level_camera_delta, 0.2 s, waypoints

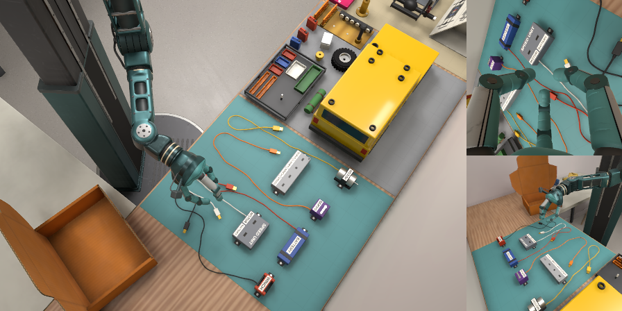R -56 1142 372, 55 74 -38, -61 67 43, 30, tips 0 -23 152, 20 12 152, -20 12 152. Base. Camera 2056, 0 92 39, 100 0 0

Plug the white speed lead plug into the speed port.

R484500492500503500501t500500500i501500500m499500500 B504500511
